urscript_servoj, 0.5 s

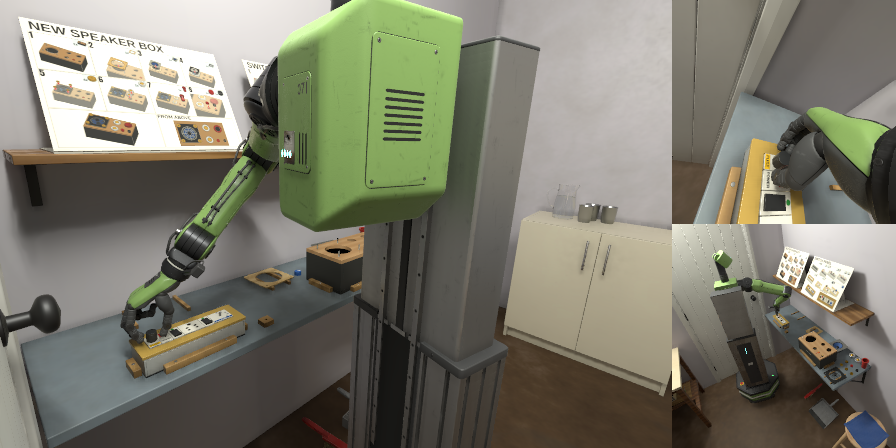R joints -51 68 113 -28 74, 289 -404 834, 0 0 -100, 99 -12 0, 29, tips 15 25 124, 23 69 125, 6 69 125, -10 40 66. Torso joints 782. Base. Camera 311 381 1271, -52 -82 -25, -85 53 3
servoj([-0.8983, 1.1857, 1.9763, -0.4827, 1.2835])
rq_move(177)
set_thumb([0.015, 0.025, 0.124])
set_index([0.023, 0.069, 0.125])
set_middle([0.006, 0.069, 0.125])
set_ring([-0.010, 0.040, 0.066])
set_torso([0.782])
set_base([0.000, 0.000, 0.0000])

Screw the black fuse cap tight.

servoj([-0.9587, 1.3023, 1.8340, -0.0538, 1.0291])
rq_move(176)
set_base([0.000, 0.000, 0.0002])
